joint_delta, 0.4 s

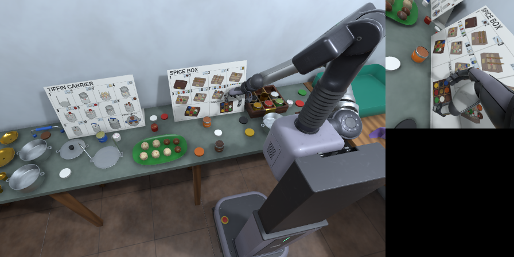R joints 116 23 45 107 -108 -22 51, 487 40 121, 0 0 -100, 68 73 0, 55, tips 12 6 104, 20 73 105, 5 73 105, -8 33 56. Torso joints 755. Base. Camera -265 394 916, 62 -11 -78, -20 -98 -2

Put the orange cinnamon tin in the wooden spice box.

R418332575400438445617499t500500500i499500500m500500500r500500500 B500500500
